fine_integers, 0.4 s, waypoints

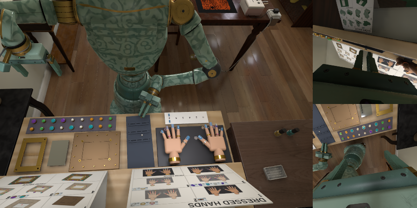R 357 -295 1142, -1 1 -100, 1 -100 -1, 110. L 385 63 810, 85 -46 -25, 47 88 0, 12. Base. Camera 784 75 1682, -47 7 -88, 5 100 5
35737,-29509,114193,-31321,-199,201,11000,38479,6294,80959,4451,17794,-3490,1236,0,0,0

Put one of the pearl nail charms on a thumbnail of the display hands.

35748,-29508,114191,-31321,-198,202,11000,38584,6137,80075,4447,17795,-3492,1236,15,8,3
